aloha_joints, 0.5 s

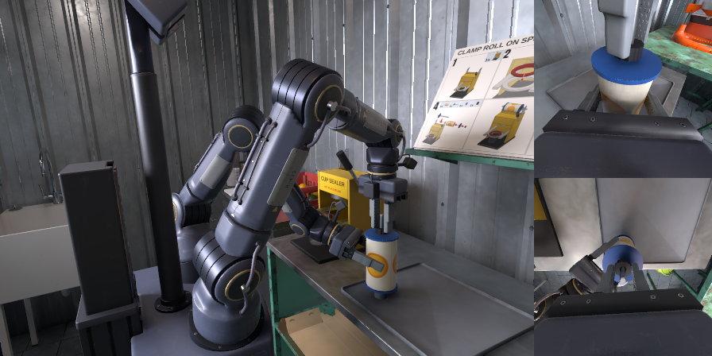R joints -8 23 8 92 -24 73 21, 464 -171 198, 0 0 -100, 6 -100 0, 30. L joints -65 63 -41 115 -29 -57 31, 465 -173 108, 53 -78 -34, -83 -56 0, 72. Torso joints 524. Base. Camera -87 -753 493, 39 90 -21, 91 -41 -6
[-1.142, 1.104, -0.717, 2.009, -0.500, -0.994, 0.543, 0.65, -0.138, 0.399, 0.144, 1.597, -0.416, 1.274, 0.358, 0.27, 0.524, 0.000, 0.000, 0.000]

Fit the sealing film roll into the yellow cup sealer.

[-1.143, 1.104, -0.718, 2.009, -0.498, -0.996, 0.541, 0.59, -0.253, 0.397, -0.015, 1.596, -0.346, 1.253, 1.385, 0.21, 0.524, 0.000, 0.000, 0.000]
